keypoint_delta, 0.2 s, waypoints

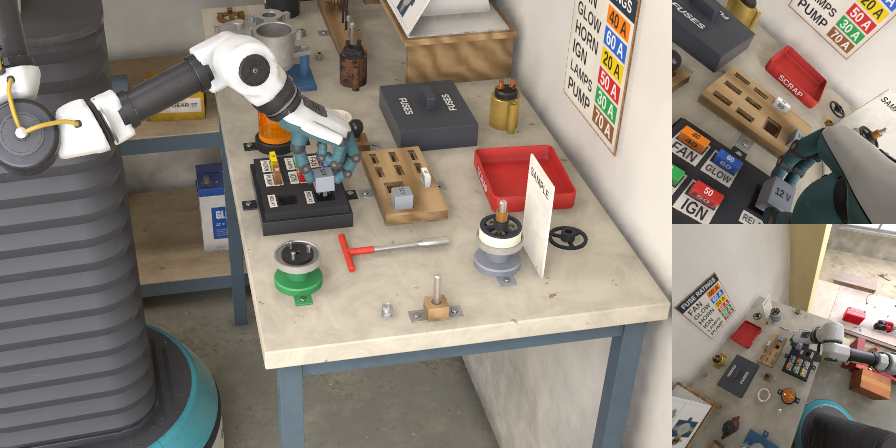R -24 819 1337, 1 100 0, 98 -1 18, 23, tips 15 27 124, 24 65 125, 6 66 125, -10 43 56, -22 42 51. Base. Camera 895, 0 56 83, 100 1 0

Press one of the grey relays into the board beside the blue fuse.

R500500500515500503485500498t501511497i499493498m499496499r500500500l500500500
